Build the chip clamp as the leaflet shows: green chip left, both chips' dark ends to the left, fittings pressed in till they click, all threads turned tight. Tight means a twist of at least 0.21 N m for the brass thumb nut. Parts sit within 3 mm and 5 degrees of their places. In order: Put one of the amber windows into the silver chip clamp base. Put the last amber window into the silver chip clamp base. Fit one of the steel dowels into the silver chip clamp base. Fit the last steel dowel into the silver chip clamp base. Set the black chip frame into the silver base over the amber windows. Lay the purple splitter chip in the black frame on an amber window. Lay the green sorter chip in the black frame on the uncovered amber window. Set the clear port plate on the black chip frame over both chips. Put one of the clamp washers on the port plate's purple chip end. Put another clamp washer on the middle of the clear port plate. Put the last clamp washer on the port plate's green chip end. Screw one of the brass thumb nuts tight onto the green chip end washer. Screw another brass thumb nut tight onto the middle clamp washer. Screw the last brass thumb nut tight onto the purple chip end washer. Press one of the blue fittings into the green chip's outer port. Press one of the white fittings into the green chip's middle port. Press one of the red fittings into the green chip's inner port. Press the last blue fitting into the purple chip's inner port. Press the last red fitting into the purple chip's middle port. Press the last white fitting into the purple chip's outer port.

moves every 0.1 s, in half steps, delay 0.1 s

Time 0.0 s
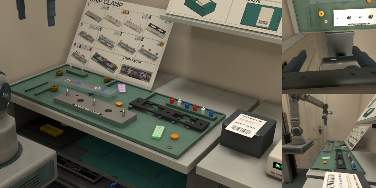C525 R422588559500600499585500447110e410513473

hold
R502500501
R509502502
R520506503
R536510505
R551516505
R565520506
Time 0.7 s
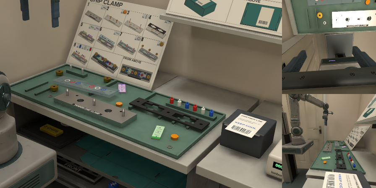C525 R426589560500600500585500448110e410513475

R579524504500502497500
R593528499
R603530492
R612534484500502500500e533506530
R619538474e541508525
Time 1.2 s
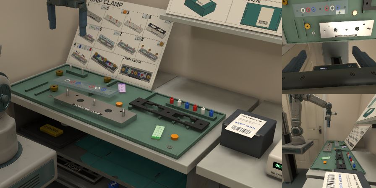C525 R445595560501600499585499447110e414514482

R630542462e548508523
R630544452e550510520
R623542442500502497500e552510514
R620544432e554512508
R615544423500502500500e556514502
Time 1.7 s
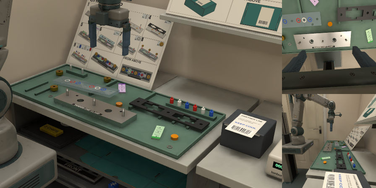C525 R477606551500600499584500446110e426516488

R607544417e556514495
R596540415e553514489
R583538415e548514486
R569536417500502500500e543512482
R557532423e537510480
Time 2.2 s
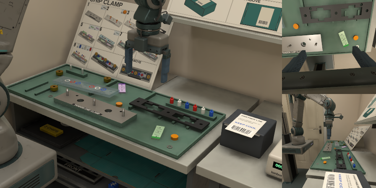C525 R508618528500600500583500445110e441520487

R549526431e532510481
R537522443e525508484
R527516458e518506486
R516510472
R507504488
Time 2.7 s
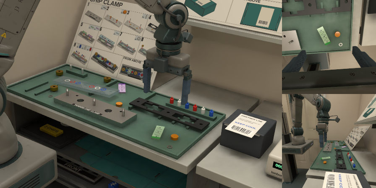C525 R520625511499600500583500444110e449522482

hold
hold
R510524500501502498460
R520552500501502498460
R530576500500500500460
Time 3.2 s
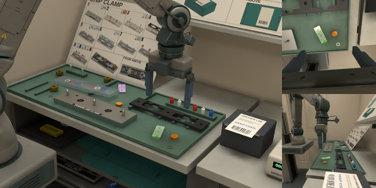C525 R521627510500600500583500444098e451523482

R531584498500500500464
R523580500
R510564500
R502538501
R500516500
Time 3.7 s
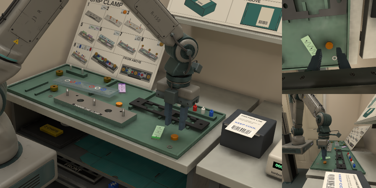C525 R528647510500600500582500443034e464532485

hold
hold
hold
R502510501
R503522502
R503526502
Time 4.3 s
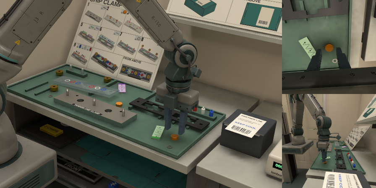C525 R528650510500600500582500443034e466533486

R502522501
R500512500498498499500
hold
R498500499500500500500
R500500497500500500482
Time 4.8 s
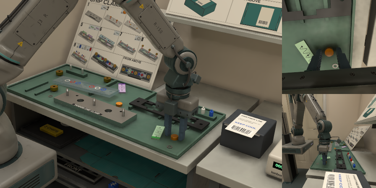C525 R528655510500600500583499444034e468535487

R500500500500500500500
hold
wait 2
R500498500500500500494
hold
hold
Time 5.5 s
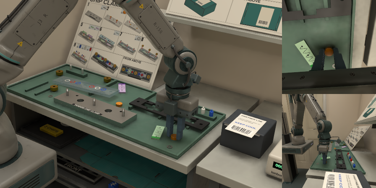C525 R528654510500600500583500444020e468535487

hold
R500476500
R500450500
R496432502
R488436506
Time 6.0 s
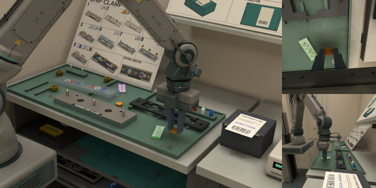C525 R528649510501600500583499444020e466533486

R468454519
R449476532
R429492545
R417498551
R411500556
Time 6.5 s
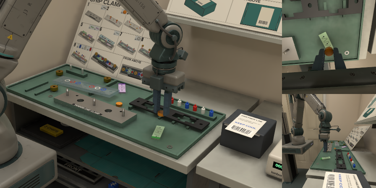C525 R516639518501600500583499444020e455526487

R411500556502500501500
R411500556
R411500556
R411500556
R416502552
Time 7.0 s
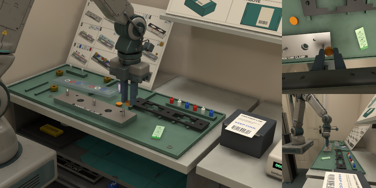C525 R492639533501600500583500444020e443521490

R432512541
R450526530
R472540517
R488546506
R499532502
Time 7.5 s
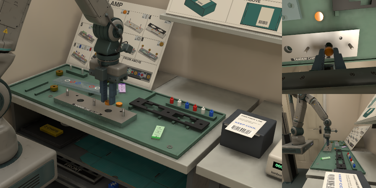C525 R478644541500600500583500444020e439521495

R502514501
hold
hold
hold
R500504500
R500510500
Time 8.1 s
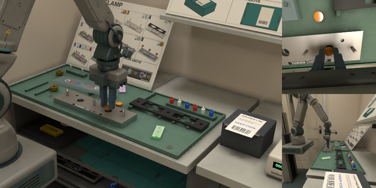C525 R478649541500600500583500444020e441522497

R501514498
R501514498
R500508500
hold
hold
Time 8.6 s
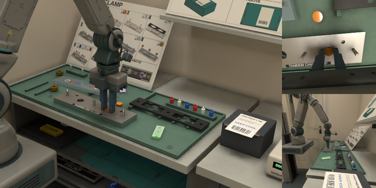C525 R478651541500600500583500444020e443524499

hold
R500500500500500500510
hold
hold
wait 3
R502486501500500500504
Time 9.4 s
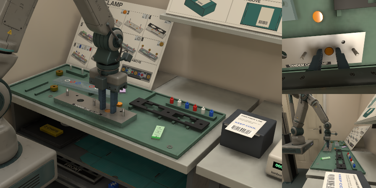C525 R478651541500600500583500444030e443524499

R504474508
R511478526
R520492547
R528500566
R529502574
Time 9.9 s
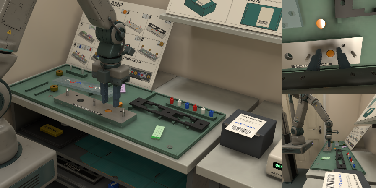C525 R480648546500600500583500444034e443524500

R525506561
R517510540
R508510519
R502506507
hold
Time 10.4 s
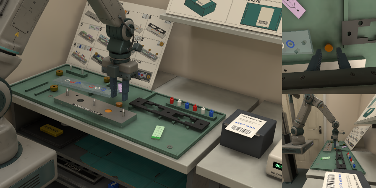C525 R486649559500600500583500444034e448530508

hold
R500512500e510506500
R500522500500502500500
R501524498
R501520498
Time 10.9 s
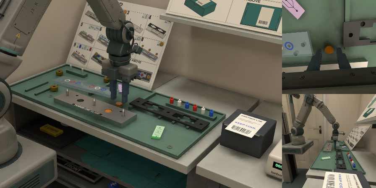C525 R486652560500600500582500443034e449531509

R498512499
hold
R500500500
R500500500500500500481
hold
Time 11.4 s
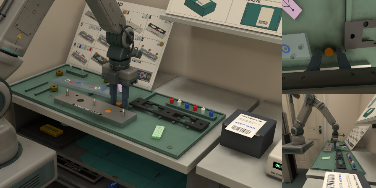C525 R486655560500600500582500443034e450532510

hold
hold
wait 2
R500476500
R500456500
R488448499
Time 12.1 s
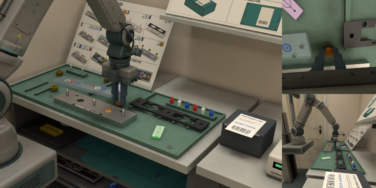C525 R486653560500600500582500443021e450531509

R474456498
R451472496
R429488495
R412498494
R405500494
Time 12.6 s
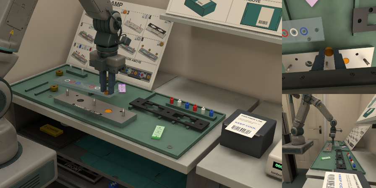C525 R474644559500600500582500443021e441525504

R413504493
R428508493
R451520496
R471528498
R490524500
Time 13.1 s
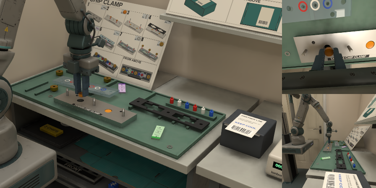C525 R455647557501600500582499443021e432522503

R498512499
hold
R500502500
hold
hold
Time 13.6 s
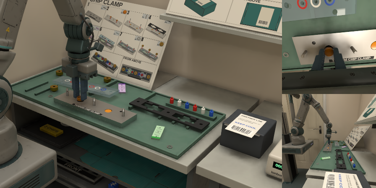C525 R454649557500600500582500443021e433523505

R500502503
R500504503
hold
R500502500502500501500
R500506500
R500510500
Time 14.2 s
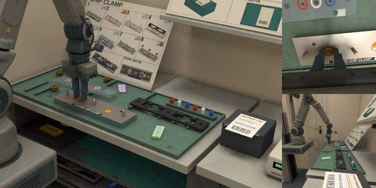C525 R454650558500600500582500443021e433523506

R500508500
hold
hold
R500502500500500500510
hold
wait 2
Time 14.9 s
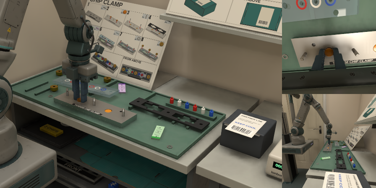C525 R454651558500600500582500443021e434524507

hold
hold
hold
hold
R500478500
R500454503500500500489
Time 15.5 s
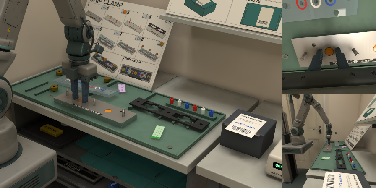C525 R454651558500600500582500443030e434524507

R498446513
R493458530
R486478559
R476492582
R473500597
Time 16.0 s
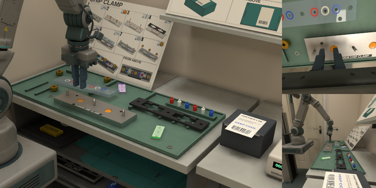C525 R452641564500600500582500443019e431522504

R473500600
R473500602
R473500602
R473502602
R472500601
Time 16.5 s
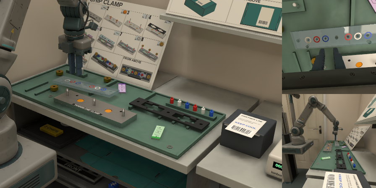C525 R445641591500600500582500443019e431530521

R472500601
R472500601501498498500
R474502598
R476502589
R484508565
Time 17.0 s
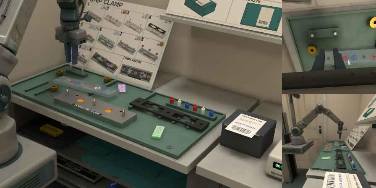C525 R438641615500600500583499444019e429545538

R490516540
R496514519
R500508507
hold
hold
